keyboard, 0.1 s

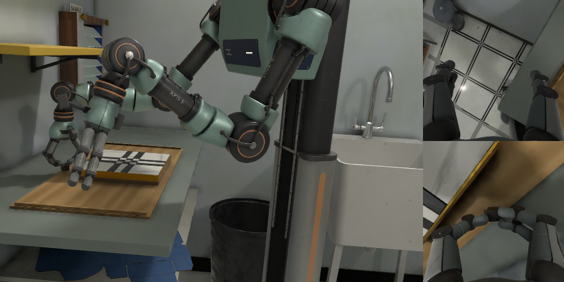R -447 380 1190, 0 100 0, -71 0 -71, 14, tips 0 -17 129, 12 15 130, -12 15 131. L -234 235 691, -28 92 -27, -36 16 92, 126, tips 0 75 145, 12 -74 147, -12 -74 147. Base. Camera 410, 1 22 97, 100 -6 0

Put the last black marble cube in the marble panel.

R> d4 r11 w1 q1 x14 thumb 0 1 0
